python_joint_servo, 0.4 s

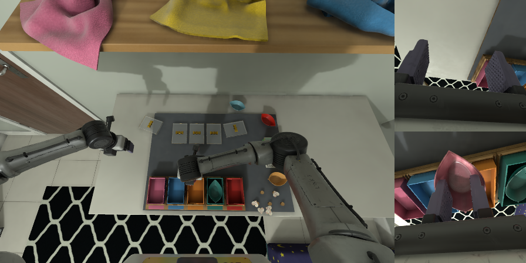R joints 54 14 -102 111 50 -85 106, 287 28 116, 0 0 -100, -5 -100 0, 28. L joints 63 66 -95 116 65 -69 55, 392 335 167, 0 0 -100, -1 -100 0, 81. Torso joints 500. Base. Head 0 69. Camera 216 0 823, 36 0 -93, 0 -100 0
right.servo_j([0.947, 0.236, -1.786, 1.940, 0.873, -1.490, 1.855])
right.gripper.move(0.028)
left.servo_j([1.093, 1.150, -1.663, 2.024, 1.140, -1.200, 0.958])
left.gripper.move(0.081)
torso.move(0.500)
base.move(0.000, 0.000, 0.000)
head.move(0.001, 1.199)

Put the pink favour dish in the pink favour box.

right.servo_j([0.887, -0.033, -1.791, 1.772, 0.865, -1.553, 1.921])
right.gripper.move(0.031)
left.servo_j([1.094, 1.151, -1.662, 2.026, 1.142, -1.201, 0.958])
torso.move(0.499)
head.move(0.003, 1.199)
